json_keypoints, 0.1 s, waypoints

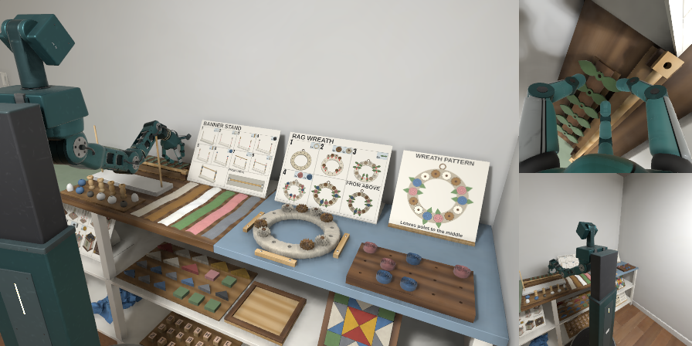R 780 -7 931, 33 -8 -94, -91 23 -34, 49, tips 0 -43 153, 24 14 153, -24 14 153. Base. Camera -751 -766 1535, 90 20 -38, 22 -98 0
{"arm": {"points": [740.2, 3.1, 1043.9, 811.4, -15.2, 943.0, 748.8, 1.0, 919.3], "thumb": [0.0, -43.1, 152.9], "index": [24.1, 13.9, 152.6], "middle": [-23.5, 13.6, 152.7]}, "base": [0.0, 0.0, 0.000]}

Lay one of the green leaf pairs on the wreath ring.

{"arm": {"points": [740.3, 4.1, 1044.4, 812.7, -14.4, 943.9, 747.8, 2.3, 919.4], "thumb": [0.0, -46.8, 152.9], "index": [24.5, 14.2, 152.8], "middle": [-23.4, 13.5, 152.6]}}
